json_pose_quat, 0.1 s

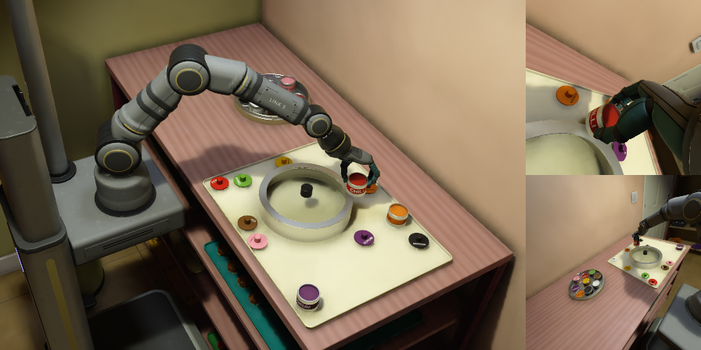R 575 -258 99, 8 -6 -99, 81 -57 10, 43, tips 14 10 105, 17 65 105, 3 67 106. Base. Camera -244 -1098 1141, 40 62 -67, 86 -50 5
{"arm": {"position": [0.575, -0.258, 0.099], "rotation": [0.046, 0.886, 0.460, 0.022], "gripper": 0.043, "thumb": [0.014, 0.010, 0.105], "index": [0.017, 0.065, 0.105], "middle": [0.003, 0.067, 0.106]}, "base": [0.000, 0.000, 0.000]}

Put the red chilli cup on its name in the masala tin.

{"arm": {"position": [0.590, -0.196, 0.099], "rotation": [0.046, 0.872, 0.487, 0.024], "gripper": 0.028, "thumb": [0.014, 0.032, 0.101], "index": [0.017, 0.053, 0.103], "middle": [0.004, 0.056, 0.103]}}
